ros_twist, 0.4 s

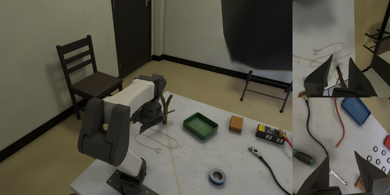R 338 -305 138, 49 5 -87, 70 -63 35, 75. L 236 397 113, 25 27 -93, 38 86 34, 49. Camera -214 51 658, 68 46 -57, 55 -84 -1

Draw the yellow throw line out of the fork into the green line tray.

right_twist: {linear: {x: 0.000, y: 0.000, z: 0.000}, angular: {x: 0.00, y: 0.00, z: 0.00}}
right_gripper: {position: 0.075}
left_twist: {linear: {x: 0.090, y: -0.068, z: -0.019}, angular: {x: -0.25, y: -0.29, z: 0.59}}
left_gripper: {position: 0.041}
